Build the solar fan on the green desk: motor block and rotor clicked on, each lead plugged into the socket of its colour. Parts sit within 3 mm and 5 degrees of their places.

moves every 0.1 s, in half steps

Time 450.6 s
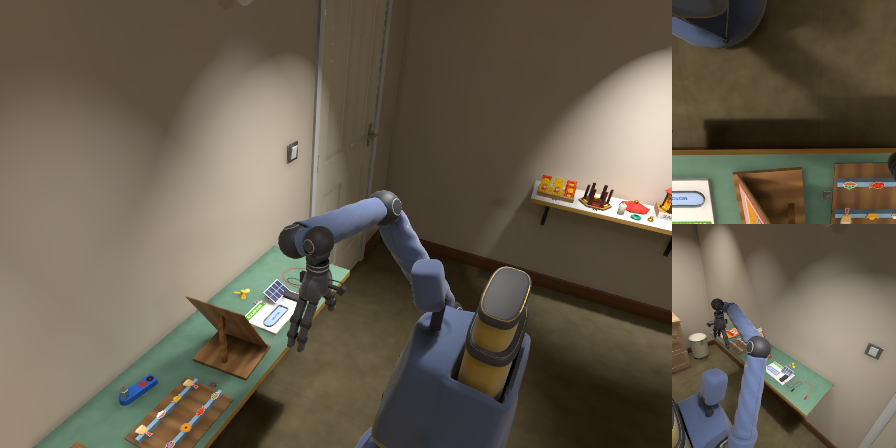C529 R500717497500600501450501413153t500408677i515590678m485590678e552674594

R502498498
R502496498
R502492500e498494502
R502486500e498486502
R502478498e498480502
R502472498e498474500
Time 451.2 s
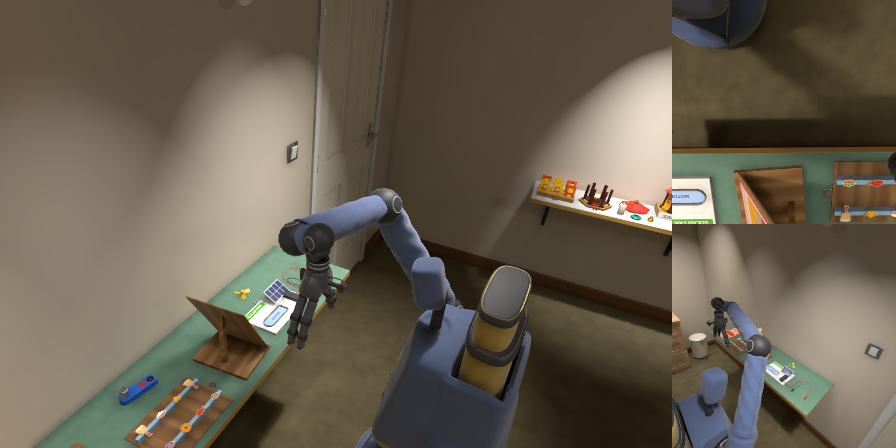C529 R500715497500600501450501413153t500408677i515590678m485590678e552671594

R502466498e498468502
R502458500e498462502
R502452500e498460502
R502446498e500458502
R502448498e498458502
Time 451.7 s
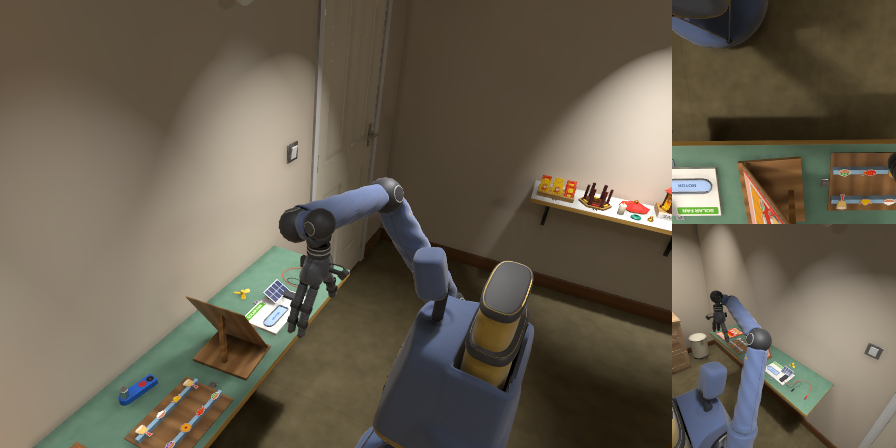C529 R500704497500600501450501413153t500408677i515590678m485590678e552661594

R502452498e498458502
R500456500e498458502
R502458498e498458502
R502452498e498458502
R502454498e498458502
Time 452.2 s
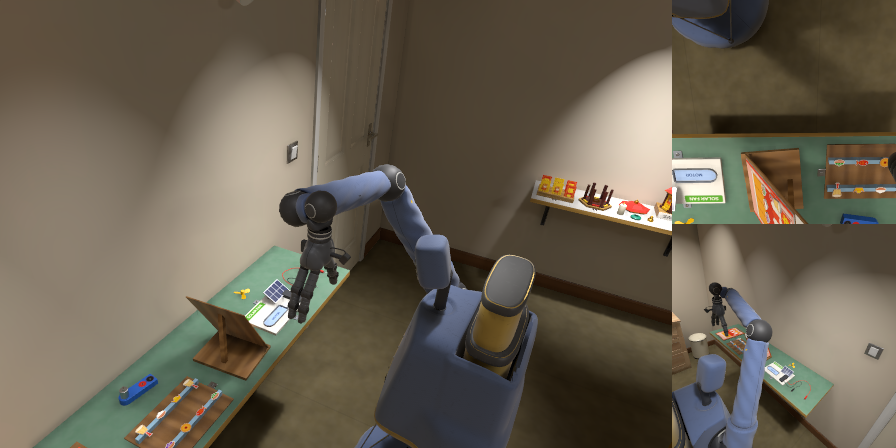C529 R500693497500600501450501413153t500408677i515590678m485590678e552650594

R502456498e498458502
R502456498e498458502
R502456498e498458502
R502454500e498458502
R502454500e498456502
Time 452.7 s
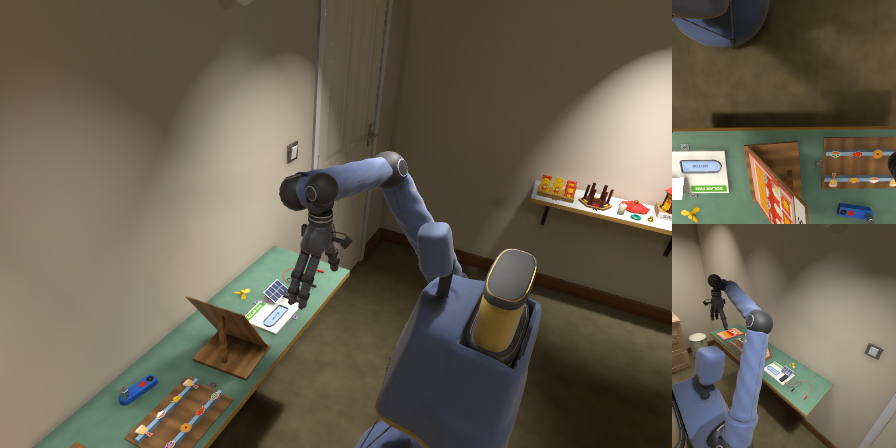C529 R500681497500600501450501413153t500408677i515590678m485590678e552638594

R502452498e498456502
R502454498e498456500
R502456498e498458500
R502458498e498460502
R502458498e498460502
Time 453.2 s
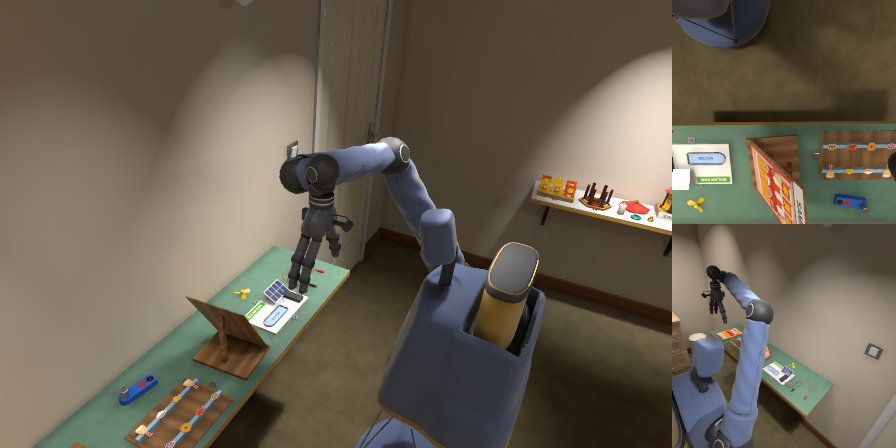C529 R500669497500600501450501413153t500408677i515590678m485590678e552627594

R502454500e498460502
R502454500e498458502
R502456498e498458502
R502458498e498458500
R502458498e498458502
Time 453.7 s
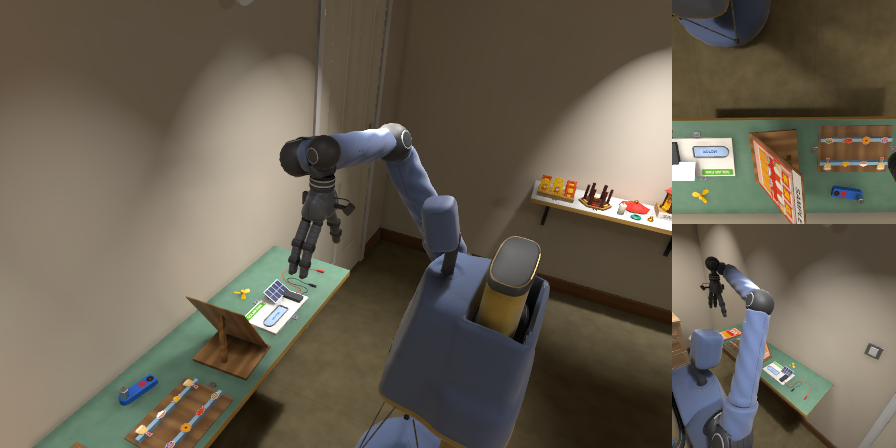C529 R500658497500600501450501413153t500408677i515590678m485590678e552616594

R502454498e498458502
R502454498e498458502
R502454498e498458502
R502454498e498458502
R502454498e498458502
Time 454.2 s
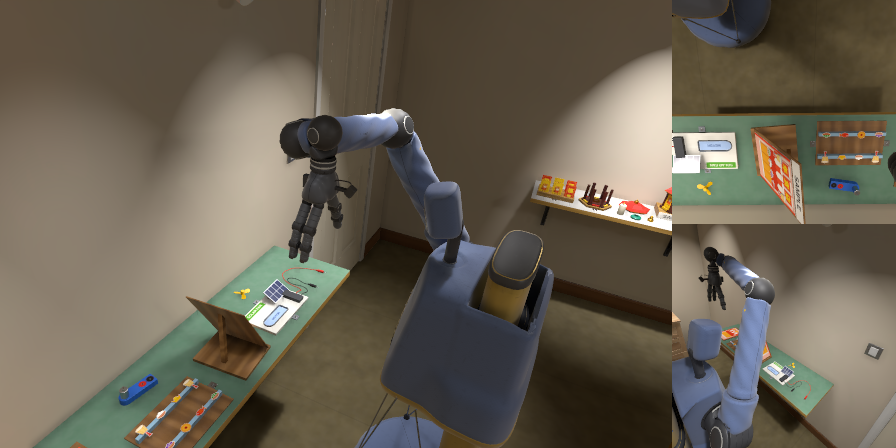C529 R500647497500600501450501413153t500408677i515590678m485590678e552605594

R504458499e498458502
R504456499e498458502
R502456500e498458502
R502454500e498458502
R502456498e498458502
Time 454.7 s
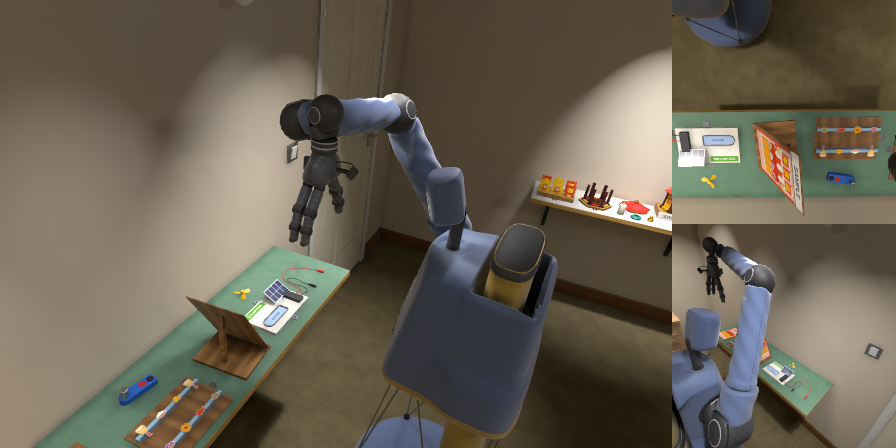C529 R500635497500600501450501413153t500408677i515590678m485590678e552593594

R502454498e498458502
R502454498e498458502
R502454498e498458502
R502456498e498460502
R502460498e498460502
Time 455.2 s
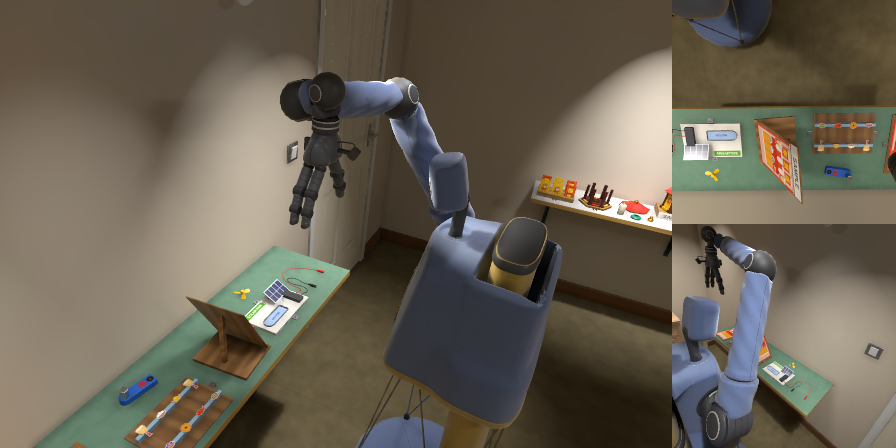C529 R500624497500600501450501413153t500408677i515590678m485590678e552582594

R502464498e496460501
R504472499e496462499
R502478498e498474500
R502484498e498486502
hold
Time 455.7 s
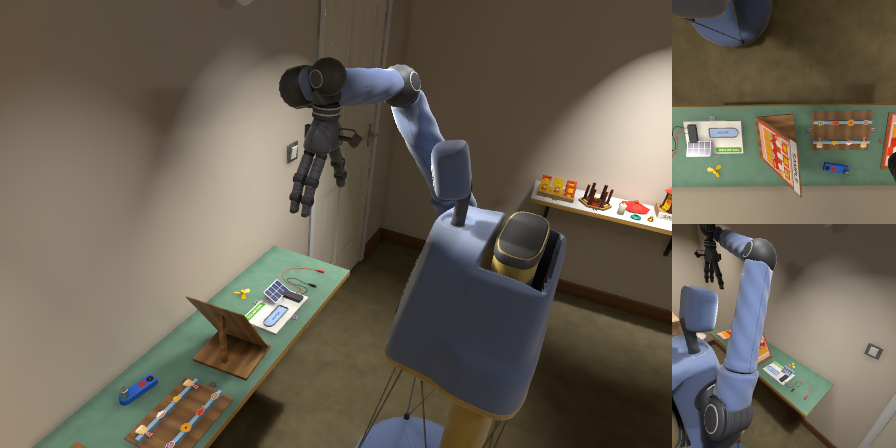C529 R500618497500600501450501413153t500408677i515590678m485590678e552574594

hold
hold
B500501500
B499506498
B498514495
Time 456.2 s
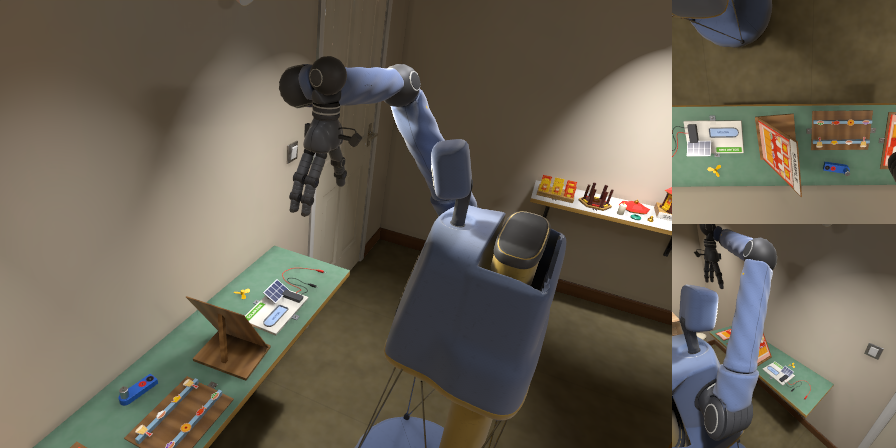C529 R500617497500600501450501413153t500408677i515590678m485590678e552574593

B496522492
B495530489
B493538487
B492545485
B492551482
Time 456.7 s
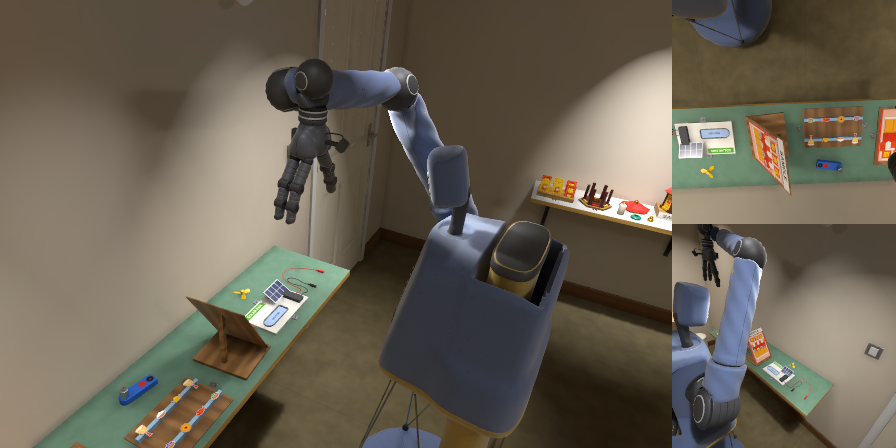C529 R492617486500600501446501416153t500408677i515590678m485590678e548574579

B491557480
B490562478
B490566477
B490569476
B489572475
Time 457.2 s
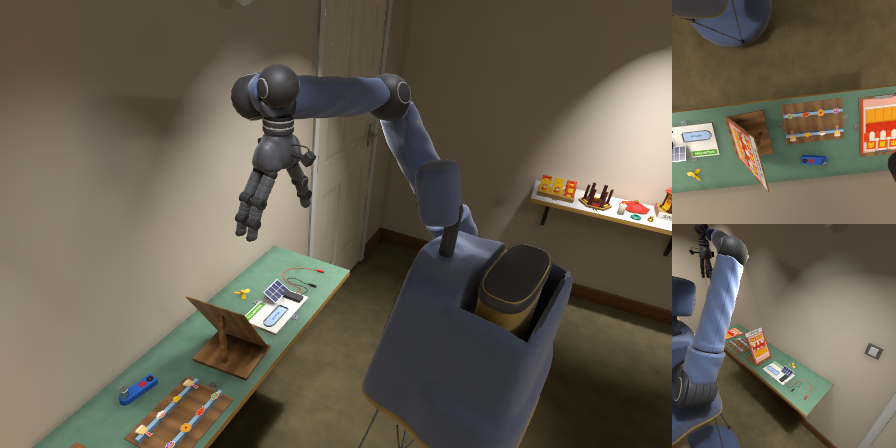C529 R476617465500600501440501420153t500408677i515590678m485590678e538574554

B488573475
B488573475
B489571476
B489570476
B490566477
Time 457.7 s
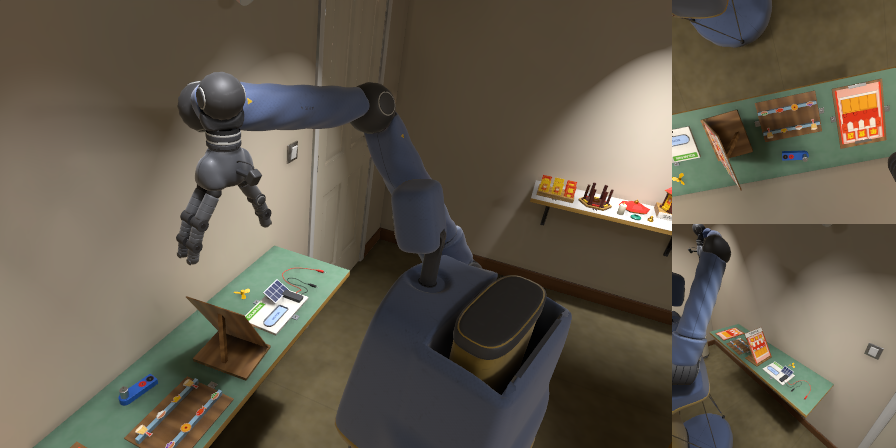C529 R454617442501600501433501426153t500408677i515590678m485590678e525574526

B490563478
B491557480
B492552482
B493545484
B493539487
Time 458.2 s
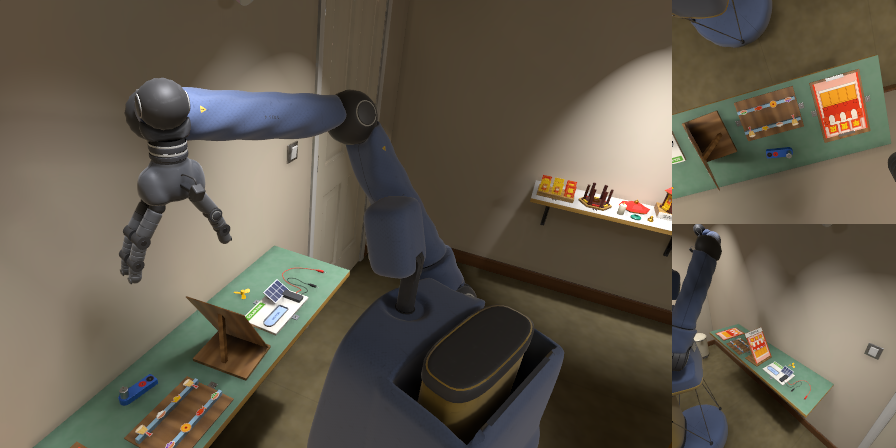C529 R437617426501600501428501431153t500408677i515590678m485590678e514574505

B495531490
B496523492
B498514495
hold
hold
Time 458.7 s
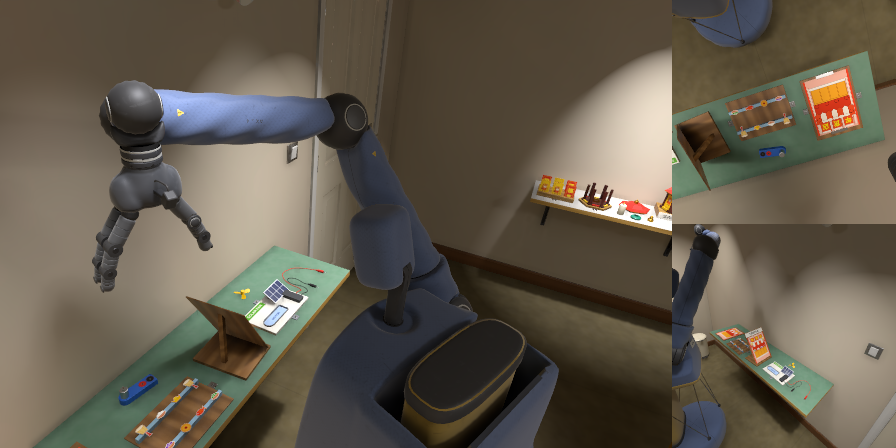C529 R430617421501600501426501433153t500408677i515590678m485590678e509574497

hold
hold
hold
hold
hold
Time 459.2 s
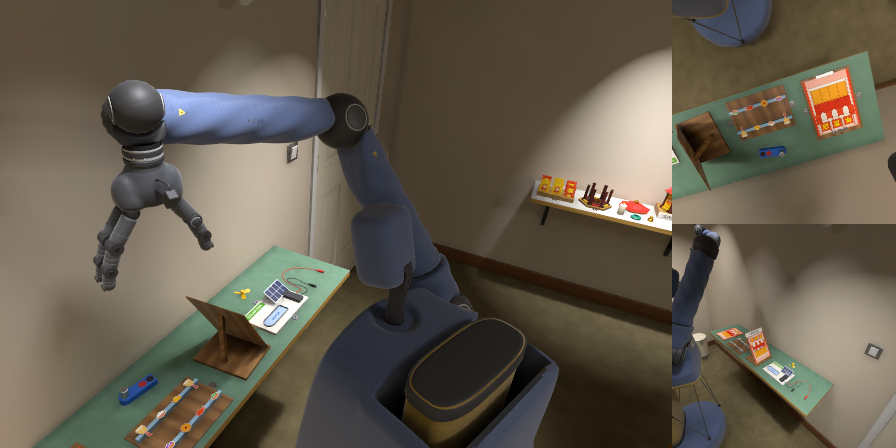C529 R430617421501600501426501433153t500408677i515590678m485590678e509574497

hold
R497512505496512491500t500504500i500496500m500496500e502498500
R489528512490526479500t500512500i500488500m500488500e505496503
R478550524485540468500i500489500m500489500e501504523
R467570536481554459500t500507502i500495501m500495501e474528562
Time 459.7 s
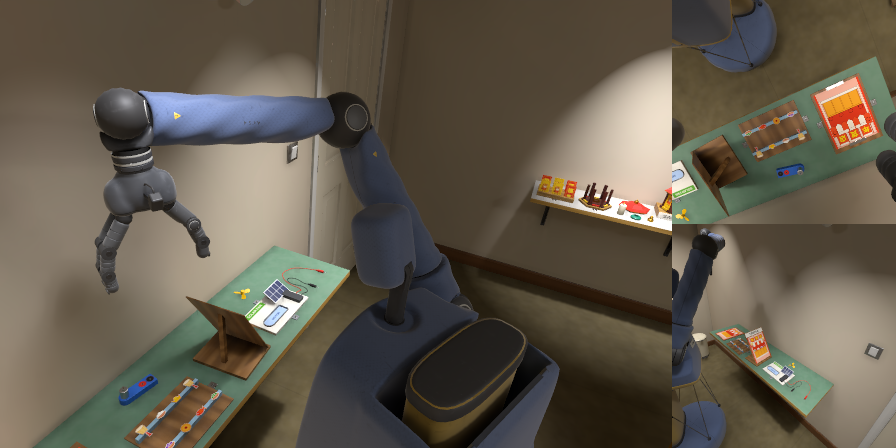C529 R428623423514599494417508445138t500419677i515579679m485579679e510573498

R454588547475566455500t500498499i500499499m500499499e450552595
R449598554475570455500t500500499i500499499m500499499e445562606
R449602554477572456500t500501499e462556596
R452602551480572461500t500509502i500493502m500493502e477544581
R452600549485572466500t500501500i500500501m500500501e492530564
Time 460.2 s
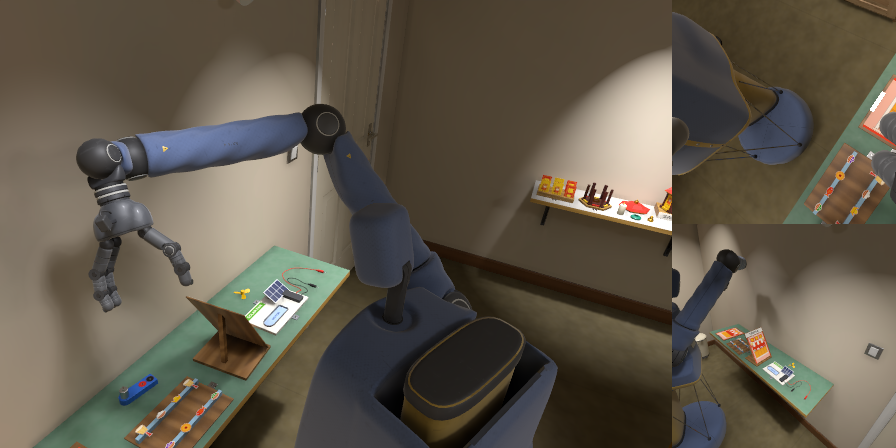C529 R416648436537584460408539497133t500422677i515576678m485576678e498587522

R452602551489570469500i500501500m500501500e501522551
R451600552492568472500
R451600554496566474500
R451602554501564478500
R455598555504560480500
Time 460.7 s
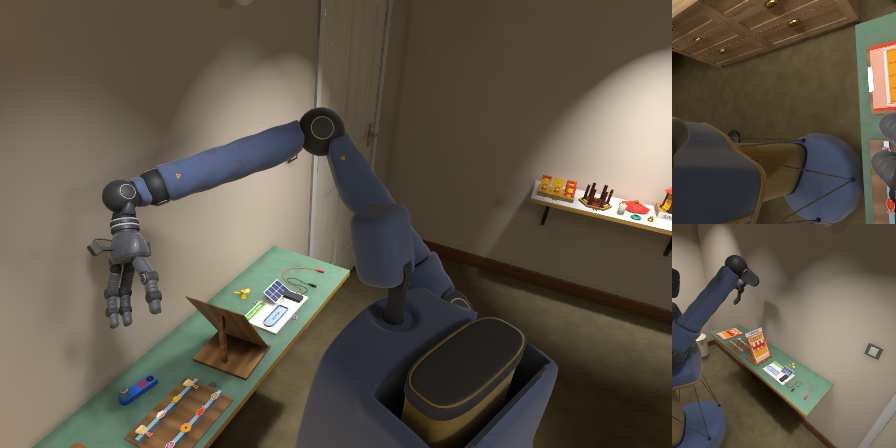C529 R403674449525572436435562543134t500421677i515577678m485577678e498592532

R457598556506560481500e508504520
R457600556508558481500e506508526
R459598556514556483500e504510528
R460600557518554484500e504514530
R464598558520552486500e499516522
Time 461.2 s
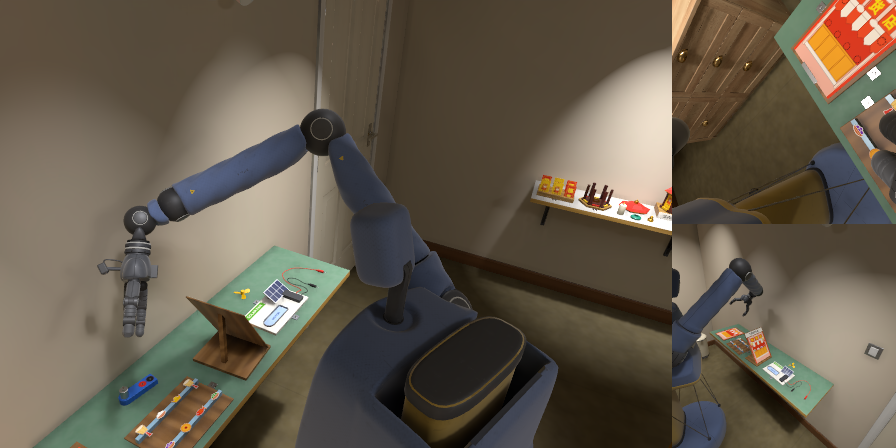C529 R391701464505575434476565572134t500421677i515577678m485577678e499595540

R464598558522550486500e490514510
R465596556526548485500e481518504
R465598554528546484500e473526502
R468600552530546484500e464532498
R470602551532542487500e455536490
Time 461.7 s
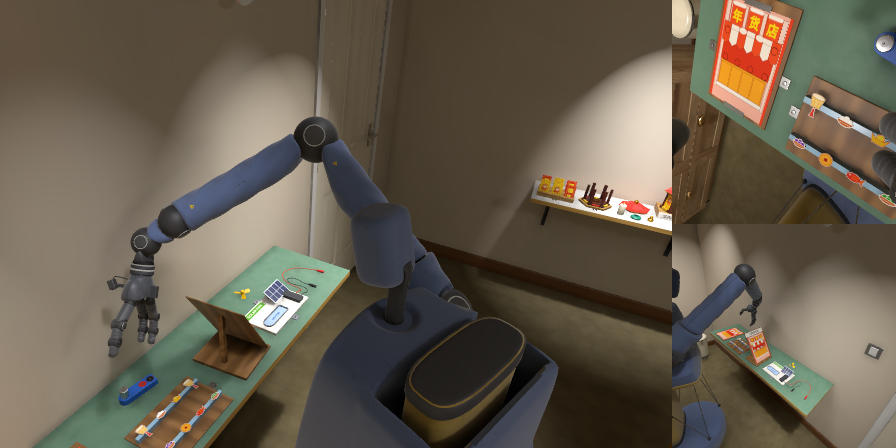C529 R381728480492587452518548586134t500421677i515577678m485577678e494602543

R471602547536540486500e443548487
R471604545538536484500e431566486
R473602539538534484500e423576478
R478602532538530486500e420580465
R483590523536524488500e423580460
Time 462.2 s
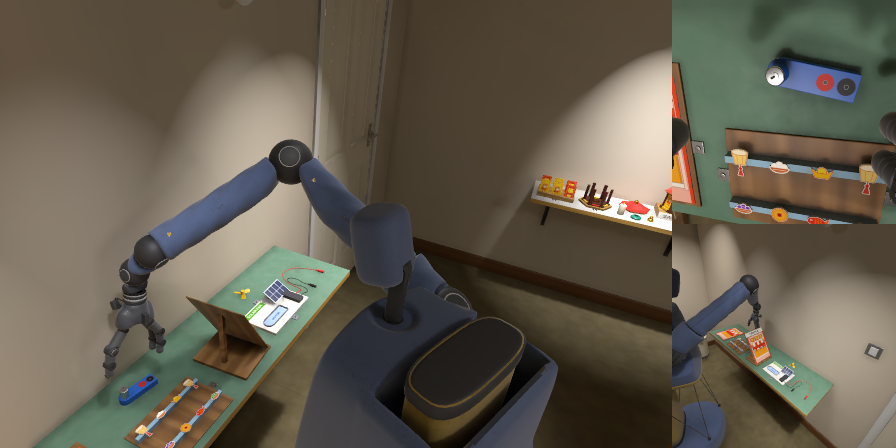C529 R374755494494598483550517585134t500421677i515577678m485577678e477618539

R484574515531518489500e431578462
R488554508522512493500e448568476
R493542505513506497500e463558492
R498520502506502499500e482534500
hold
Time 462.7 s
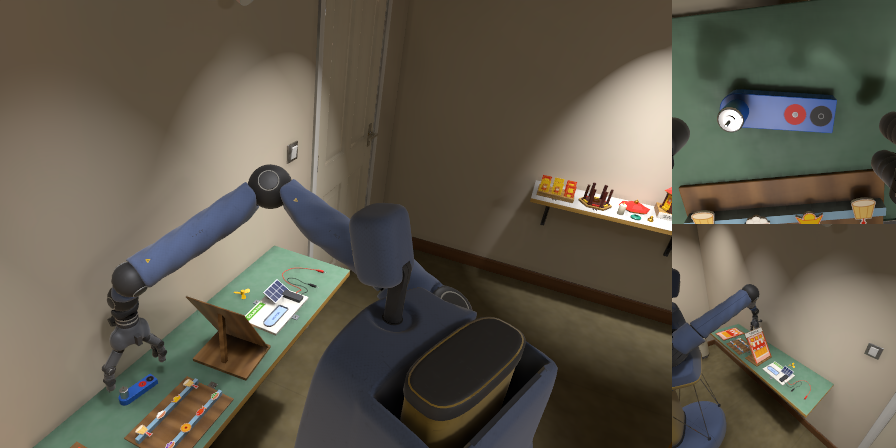C529 R371769498499600500558500581134t500421677i515577678m485577678e466633536

hold
hold
hold
hold
R501496496
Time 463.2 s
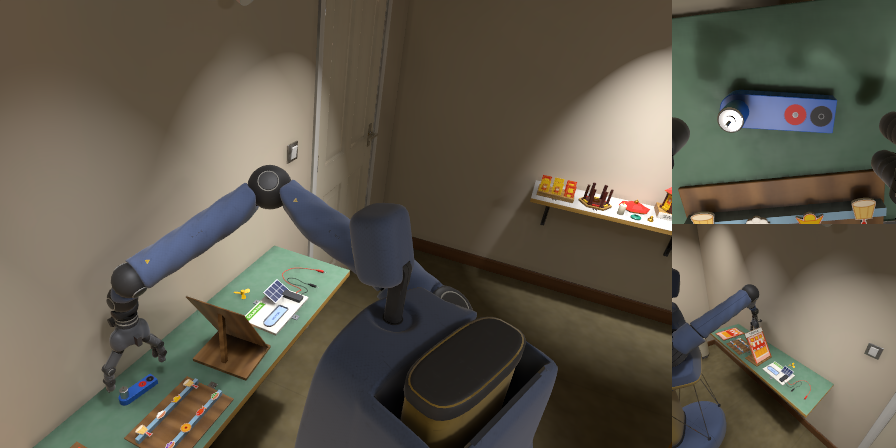C529 R371769497499600500558500581134t500421677i515577678m485577678e466633535

hold
hold
hold
R501520494t500505500i500496500m500496500e489532512
R502544490500502500500e481558520
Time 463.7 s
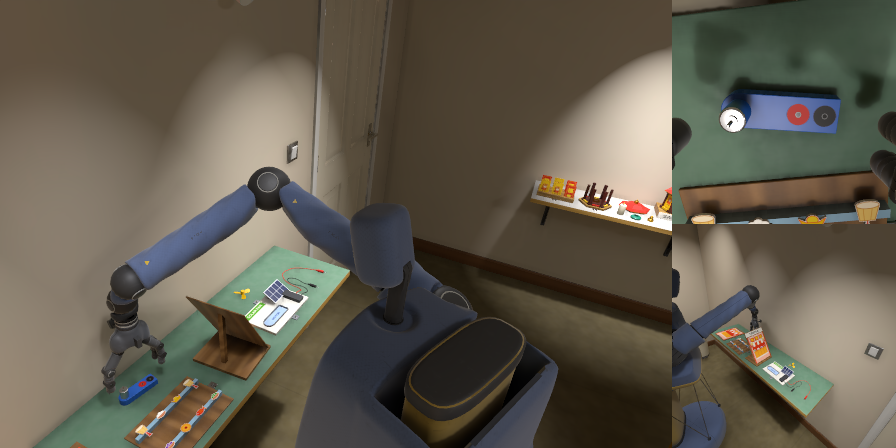C529 R372772496499600500558500581130t500423677i515575678m485575678e465635536

R500564492i500496500m500496500e478568517
R499564496t500507501i500495501m500495501e478572517
R498554498500500498500t500500499i500499500m500499500e481570518
R500538500t500507501i500493501m500493501e487552513
R500518502t500519501i500483501m500483501
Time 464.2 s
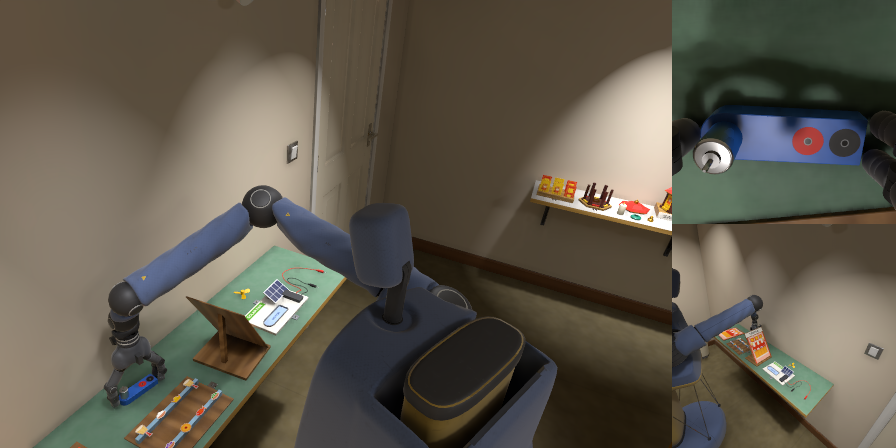C529 R371786496500600500559500581115t500431677i515568679m485568679e461651540

Rt500497500i500502499m500502499
Ri500506499m500506499
Rt500492499i500507499m500507499
R500498498t500503499i500497499m500497499
Rt500514500i500489500m500489500
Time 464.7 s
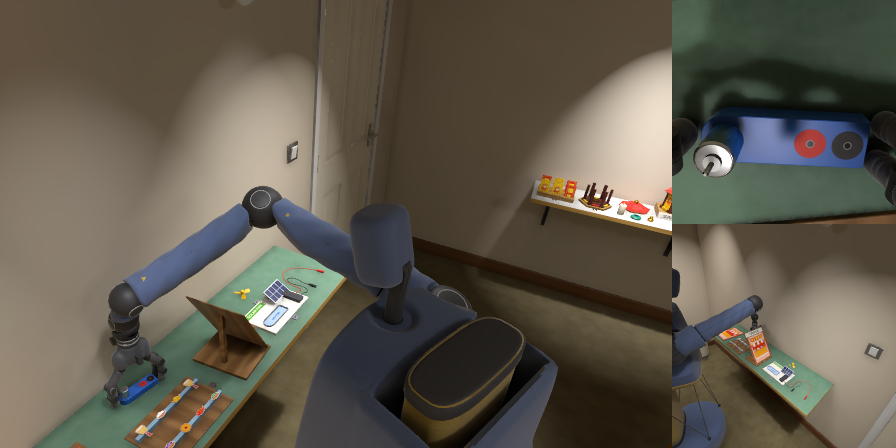C529 R371786496500600500559500581123t500427677i515571678m485571678e461651540

Rt500515500i500488500m500488500
Rt500501500i500499500m500499500
Rt500511501i500490501m500489501
Rt500527500i500478501m500478501
Rt500539497i500469499m500469499
Ri500471499
Rt500541496i500469498m500469498
Rt500540496
hold
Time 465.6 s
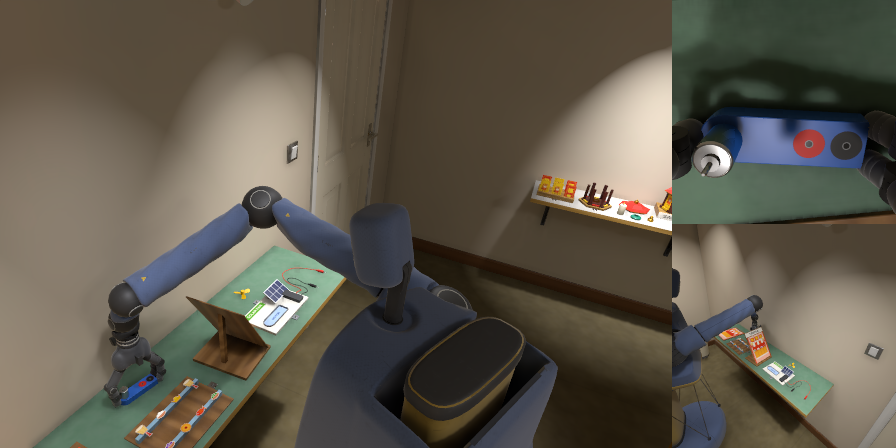C529 R371786496500600500559500581109t500433677i515565678m485565678e461651540

R502494498
R504476499
R509452498
R509422498
R511400498
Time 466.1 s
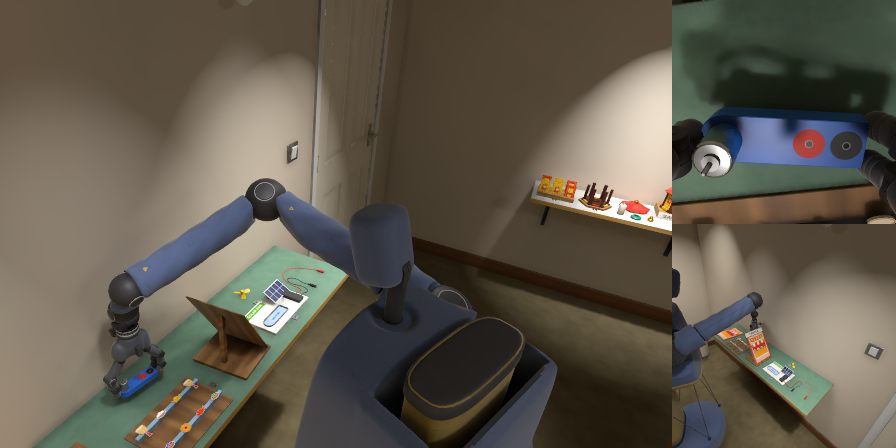C529 R372775496500600500559500581109t500433677i515565678m485565678e463645541

R514382501
R518376504
R522374513500498500500
R529380519
R535380524498496498500
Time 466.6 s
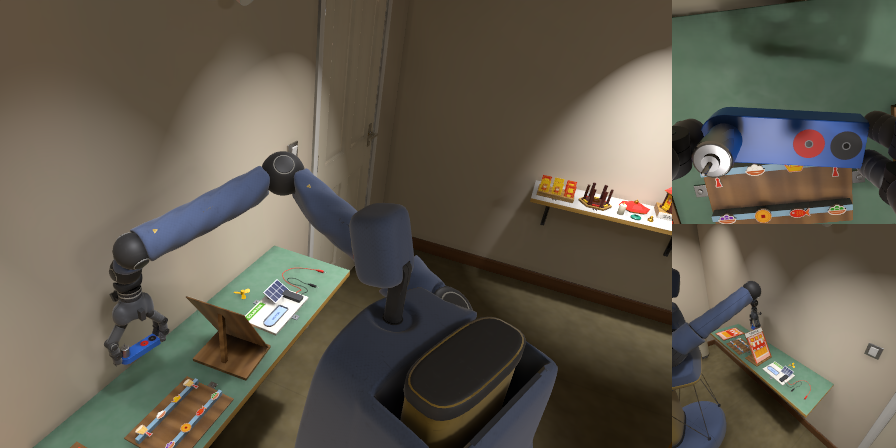C529 R377744499499600500558500581109t500433677i515565678m485565678e474626543

R541384528498496498500
R546386533
R549390538500496500500
R557396546500494498500
R566408552
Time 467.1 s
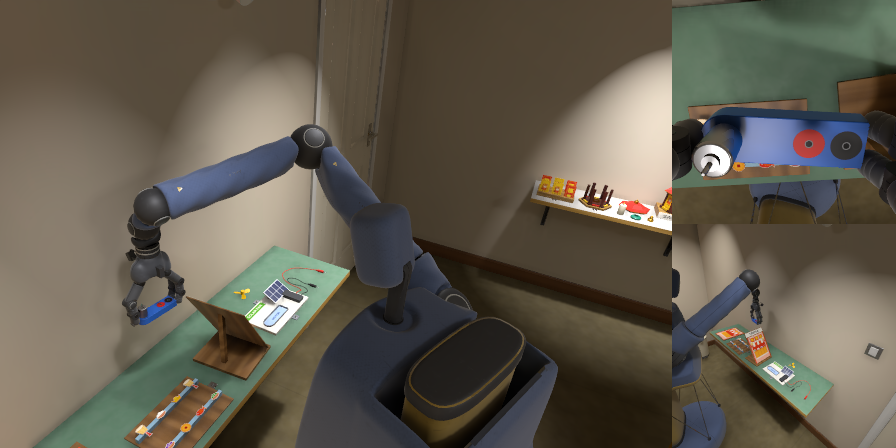C529 R390716509499600500555500584109t500433677i515565678m485565678e491608548

R574426562500496498500e582450537
R582442572500494498500e588458547
R589464580500494498500e590472555
R590482582500496498500e589484561
R590500584500496498500e586494565
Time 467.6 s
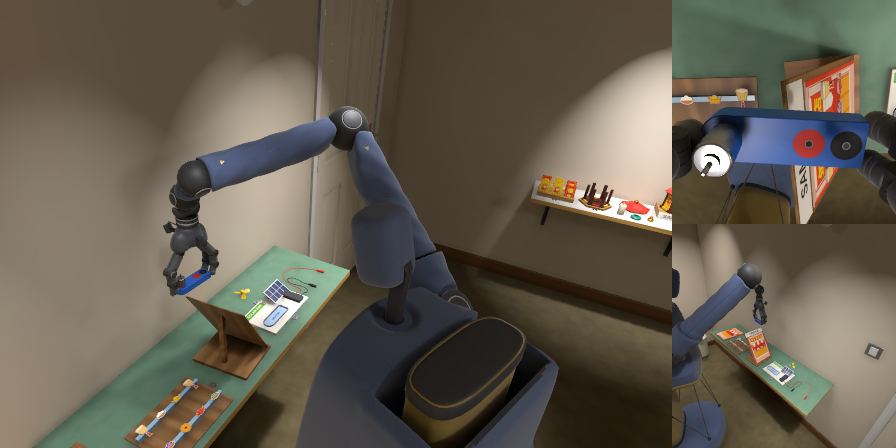C529 R412705529499600500551500586109t500433677i515565678m485565678e515598561

R588512584500494498500e584502564
R584526583500494498500e578510561
R582536582500494498500e577518560
R579546577500496498500e569524559
R575554577500496498500e565530558
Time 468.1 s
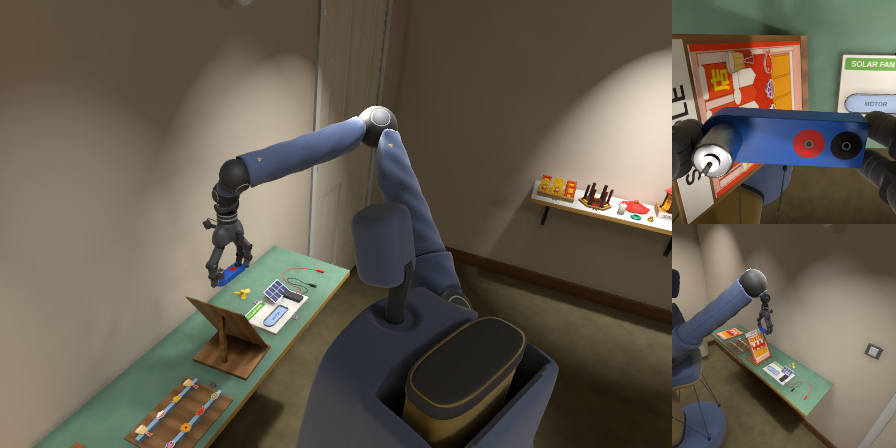C529 R434715551500600500547501588109t500433677i515565678m485565678e537600578

R569562573500496498500e559534556
R568570573502496498500e555538554
R566572570502496500500e554540551
R564572570500496500500e554544549
R562574570e551546548
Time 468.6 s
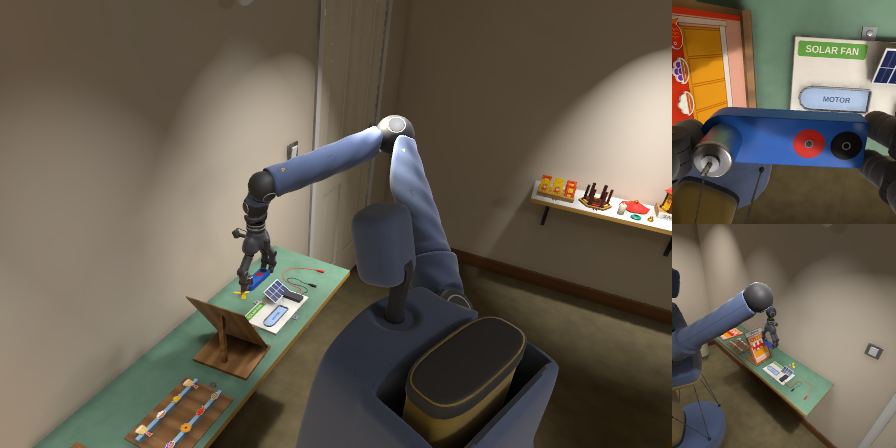C529 R451734571500600499543501590109t500433677i515565678m485565678e553610592

R561580567502498498500
R555584558
R545588545502498500500
R532582530
R522572519e515574544
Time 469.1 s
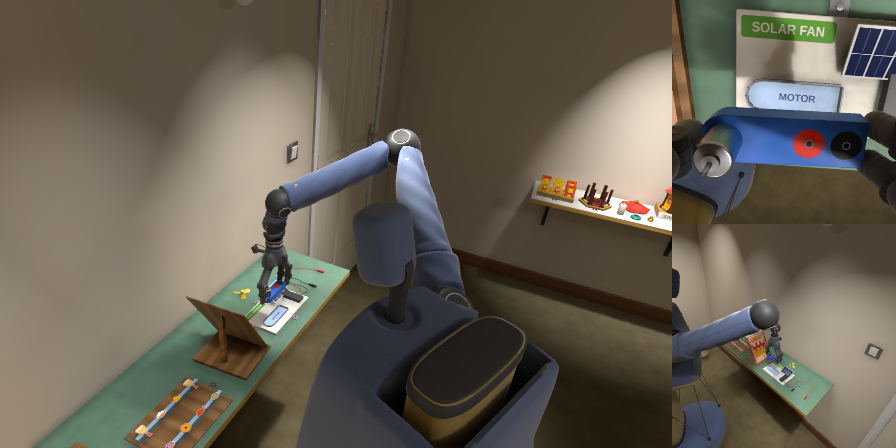C529 R463756584500600500542500591109t500433677i515565678m485565678e561623603

R514554509e506566536
R509542506
R502518500
hold
hold
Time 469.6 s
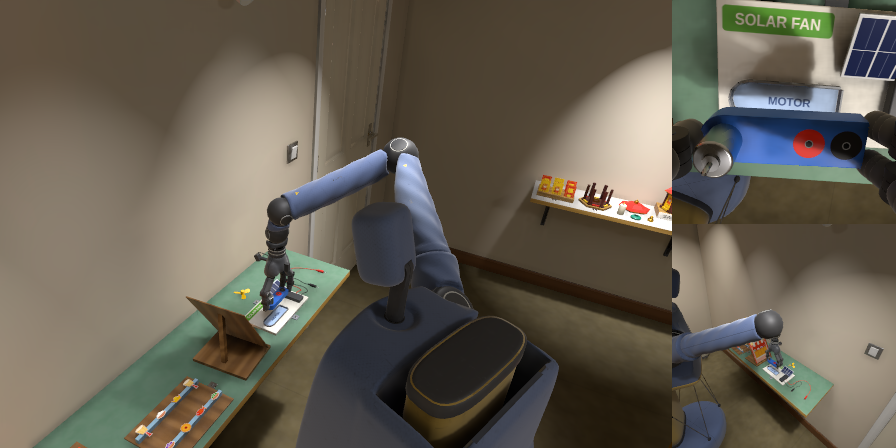C529 R464763585500600500542500591109t500433677i515565678m485565678e562632607

hold
R498514498500502500500
R498530500
R498546502500502500500
R498552502500504502500
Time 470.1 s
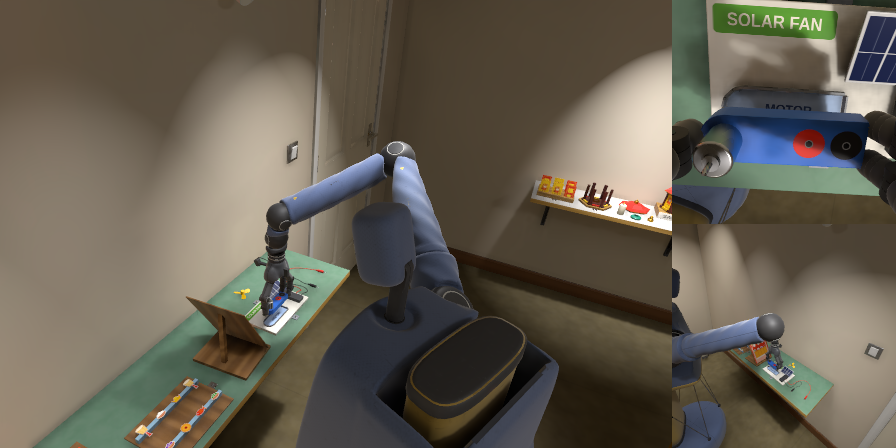C529 R464771586500600500543500590109t500433677i515565678m485565678e560636609

R498556498
R500548498
R500538498e488524508
R500526498
R498512498
